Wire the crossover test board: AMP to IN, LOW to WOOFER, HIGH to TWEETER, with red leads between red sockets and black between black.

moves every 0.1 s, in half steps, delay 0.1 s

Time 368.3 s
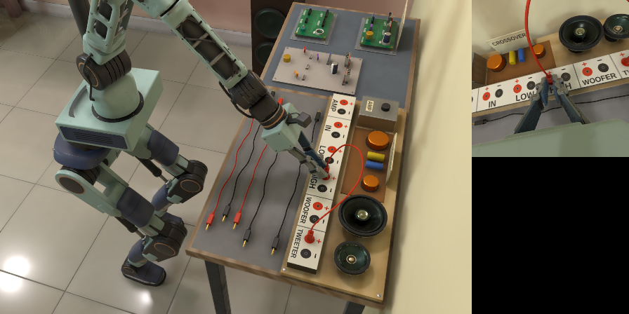C551 R541722415561576479468500405014e439609454

hold
R497498500
R494496501
R489490504
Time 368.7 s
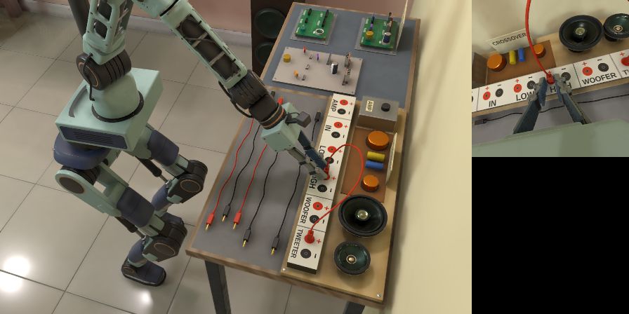C551 R541722415561576479468500405021e439609454

R482484507
R477480508499498504500
R474478508497492510500e499484562
R474474508492486517500e502488567
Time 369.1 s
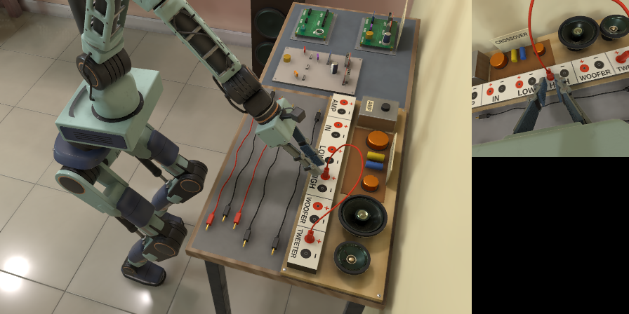C551 R537718416560577479468499405021e436606458

R476470502489484522500e504492555
R477472490488482526500e507496540
R479474484487480528500
R480474480487480528500
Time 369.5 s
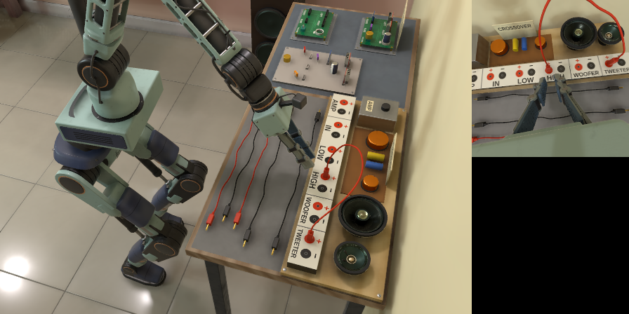C551 R532712416551584481482489402021e436604470

R481474478487480528500
R484476475487480528500
R486478475487480528500
R485480474487480528500
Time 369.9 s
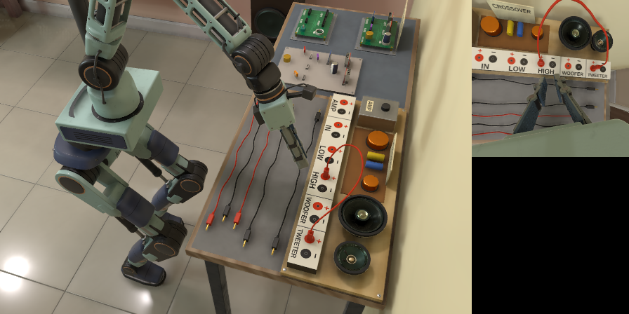C551 R528706412536591479501477403021e438605472

R483482472487478528500
R484486471487478528500
R486490469486480525500
R487496468486480525500
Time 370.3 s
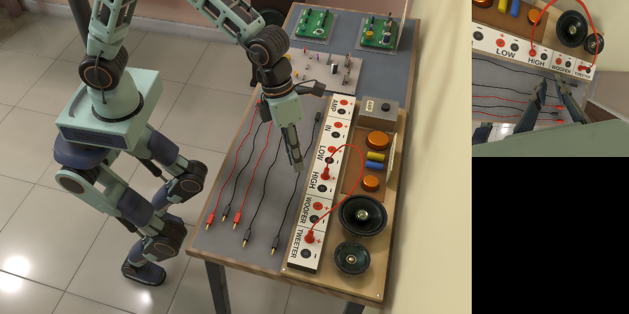C551 R524702406520594474522470407021e443607472

R487500468487480528500
R487506468487480528500
R488512466487480528500
R488516466487480528500
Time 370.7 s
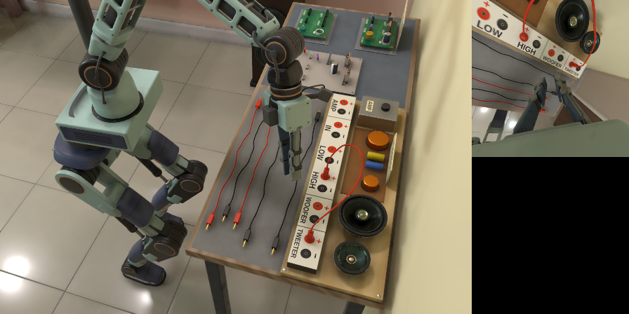C551 R521702399506594466542467416021e449610471

R491518468487480528500
R490522470487478528500
R490524470486478525500
R490524470486480525500
